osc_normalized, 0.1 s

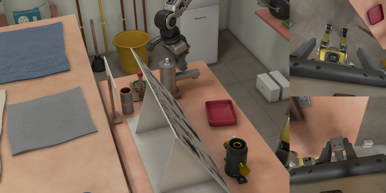R 280 -494 41, -26 9 -96, -32 -95 0, 32. L 279 17 364, 0 0 -100, 0 -100 0, 110. Base. Camera 1273 350 855, -55 -59 -59, -69 72 -8

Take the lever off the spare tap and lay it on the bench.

[-0.007, 0.001, 0.012, -0.051, -0.145, 0.002, 0.61, 0.000, 0.000, 0.000, 0.000, 0.000, 0.000, -1.00, 0.000, 0.000, 0.000]
